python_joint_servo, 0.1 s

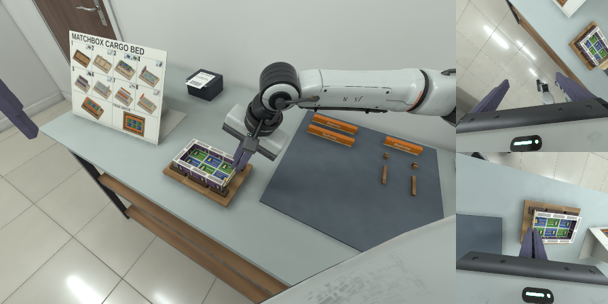R joints 80 54 -86 118 -104 75 -63, 450 -180 95, 21 16 -97, 77 58 26, 3. L joints 123 40 -107 85 -66 98 -137, 492 239 307, 0 0 -100, 0 -100 0, 128. Torso joints 382. Base. Head -22 48. Camera 143 -29 529, 62 -25 -74, -37 -93 0
right.servo_j([1.395, 0.946, -1.503, 2.054, -1.813, 1.315, -1.100])
right.gripper.move(0.003)
left.servo_j([2.148, 0.702, -1.863, 1.484, -1.146, 1.703, -2.395])
left.gripper.move(0.128)
torso.move(0.382)
base.move(0.000, 0.000, 0.000)
head.move(-0.384, 0.839)

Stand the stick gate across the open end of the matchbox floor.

right.servo_j([1.381, 0.941, -1.509, 2.048, -1.829, 1.303, -1.098])
right.gripper.move(0.000)
head.move(-0.386, 0.840)
